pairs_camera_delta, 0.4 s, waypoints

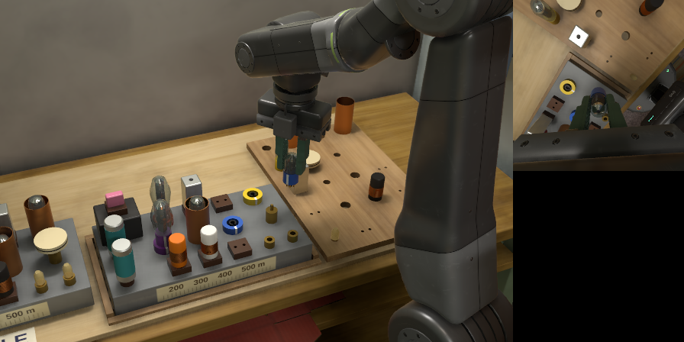R 59 -12 1068, -1 81 59, 89 28 -37, 24. Base. Camera 1575, 1 -81 -59

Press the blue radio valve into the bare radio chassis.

position x=-71 y=+19 z=-28 rotation rx=+0.4 ry=-28.2 rz=-20.2 grip=-23
